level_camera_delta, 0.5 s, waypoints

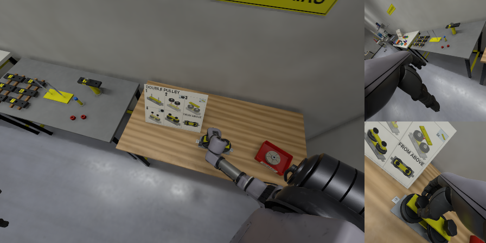R 172 914 331, 0 100 0, 11 0 99, 34, tips 15 22 125, 23 71 126, 5 71 126, -11 40 66, -27 37 59. L -605 570 -39, 0 100 0, 69 0 -73, 96, tips 15 12 123, 26 -105 124, 5 -106 125, -16 -106 122, -40 -102 103. Base. Camera 1883, 0 90 44, 100 0 0

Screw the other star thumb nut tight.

R499501499500547500482t505542482i498477492m500479491r500500495l500500496 L500500500 B500500500
